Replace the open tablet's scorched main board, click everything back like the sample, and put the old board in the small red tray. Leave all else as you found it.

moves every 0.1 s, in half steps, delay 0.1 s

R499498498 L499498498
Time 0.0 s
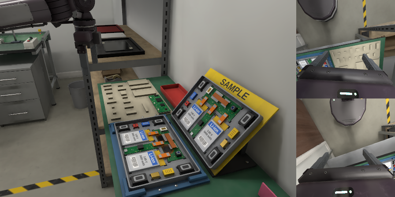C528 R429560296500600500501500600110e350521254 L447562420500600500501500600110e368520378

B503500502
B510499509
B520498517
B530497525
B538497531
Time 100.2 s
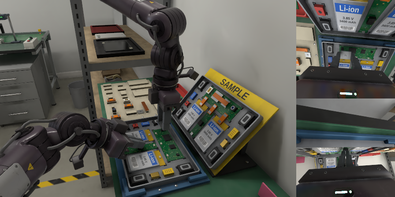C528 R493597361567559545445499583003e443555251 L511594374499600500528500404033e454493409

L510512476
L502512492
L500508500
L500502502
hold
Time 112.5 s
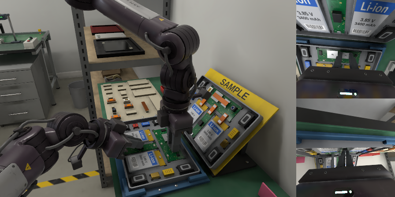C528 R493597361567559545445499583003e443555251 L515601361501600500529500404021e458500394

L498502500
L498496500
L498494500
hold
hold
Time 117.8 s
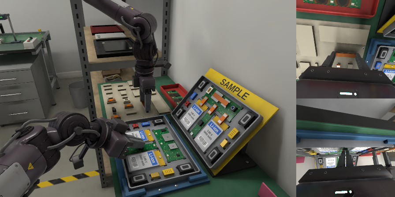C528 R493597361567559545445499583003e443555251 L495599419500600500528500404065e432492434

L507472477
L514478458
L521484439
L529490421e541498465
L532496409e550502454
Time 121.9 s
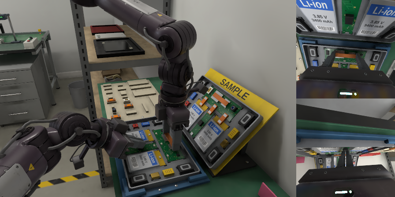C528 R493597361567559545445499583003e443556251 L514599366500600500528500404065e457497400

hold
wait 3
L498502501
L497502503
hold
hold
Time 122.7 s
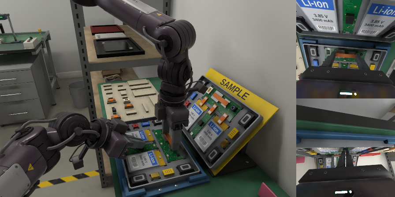C528 R493597361567559545445499583003e443556251 L514599367500600500528500404065e457497401

hold
hold
L500502500500500500510
L500502500500500500506
hold
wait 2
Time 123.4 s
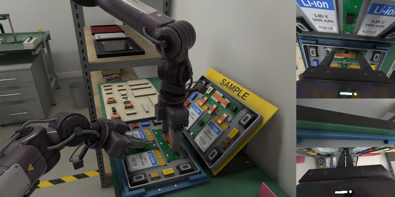C528 R493597361567559545445499583003e443556251 L514599366500600500528500404071e457497401

L498494500
L500488500500500500475
L500490500
hold
hold
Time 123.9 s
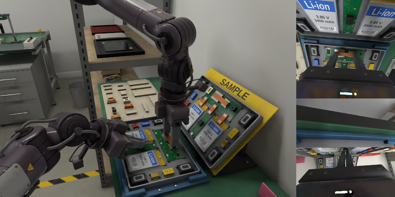C528 R493597361567559545445499583003e443556251 L514598366500600500528500404046e457497401

L500502502
L500512502
L498524500
L498528500
L498536500
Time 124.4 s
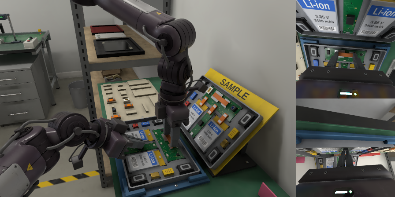C528 R493597361567559545445499583003e443556251 L514598367501600500528500404046e457497400

L498542500
L496546499
hold
L498542500
L498530500
L498518500
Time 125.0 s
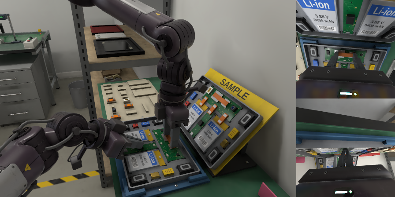C528 R492597361567559545445499583003e443556251 L514599367501600500528500404046e457498400

L498506500
L498496500500500500525
L498494500
hold
hold
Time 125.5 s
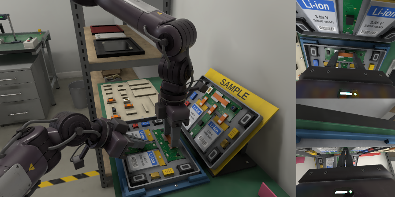C528 R494597361567559545445499583003e443556251 L514598366500600500528500404046e457497401

hold
hold
L500502500
L498506500
L498510500
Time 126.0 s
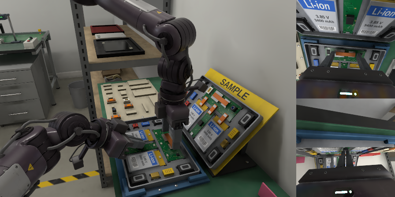C528 R493597361567559545445499583003e443556251 L514598366500600500528500404071e457497401

L500508500
hold
hold
L498500501500500500483
hold
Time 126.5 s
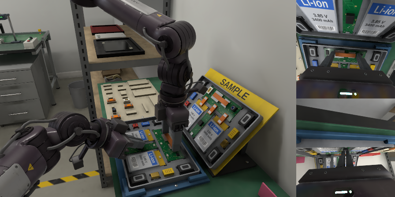C528 R493597361567559545445499583003e443556251 L514599366500600500528500404071e457498401

hold
L500500500
hold
L500498500
L500496500
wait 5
L500498500
L500500500498500500510
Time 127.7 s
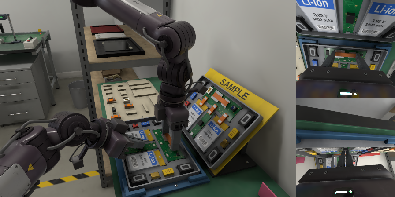C528 R493597361567559545445499583003e443556251 L514599366500600500528500404065e457498401

L500500500498500500506
L500500502500500500500
hold
L498500501
L498488500
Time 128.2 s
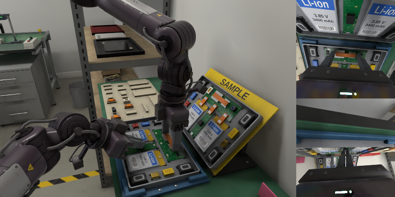C528 R493597361567559545445499583003e443556251 L514599367500600500528500404071e457498401

L497476503
L492472517
L485476536500500500460
L475486562500500500460
L462496582500500500460e464486567
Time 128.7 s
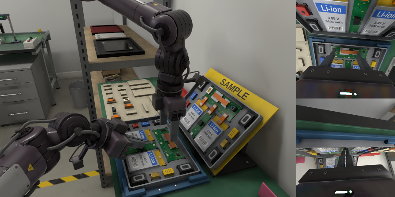C528 R493597361567559545445499583003e443556251 L511593374500600500528500404071e453494409

L452500589e456486572
L445498592500500500460e448484572
L442500591500500502473
L440500589
L440500589500500500500
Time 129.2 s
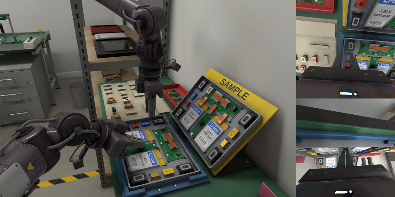C528 R493597361567559545445499583003e443555251 L496593399500600500528500404024e438490429

L442500589
L442500587
L446500582
L451502571
L459504562
